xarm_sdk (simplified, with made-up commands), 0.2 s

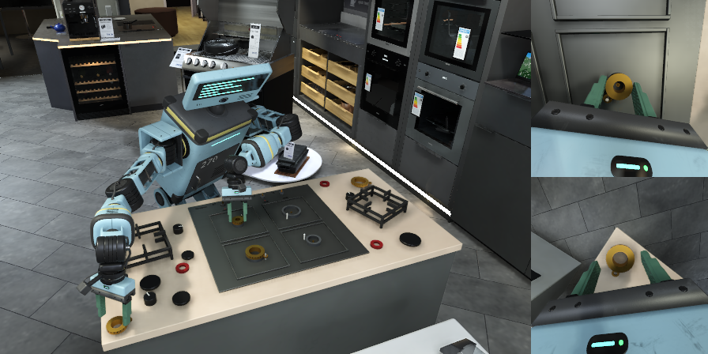R 486 -777 922, 6 -20 -98, -95 -32 1, 72. L 414 -199 904, 24 -25 -94, -71 -70 1, 45. Base. Camera 1318 -1127 1812, -55 67 -49, 77 64 0
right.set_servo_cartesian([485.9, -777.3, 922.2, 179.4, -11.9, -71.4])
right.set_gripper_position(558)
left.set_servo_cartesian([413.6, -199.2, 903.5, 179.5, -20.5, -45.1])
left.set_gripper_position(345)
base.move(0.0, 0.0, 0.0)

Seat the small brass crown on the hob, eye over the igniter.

right.set_servo_cartesian([486.6, -777.3, 906.6, 179.4, -11.8, -71.8])
left.set_servo_cartesian([413.7, -199.1, 903.2, 179.5, -20.5, -45.1])
left.set_gripper_position(245)
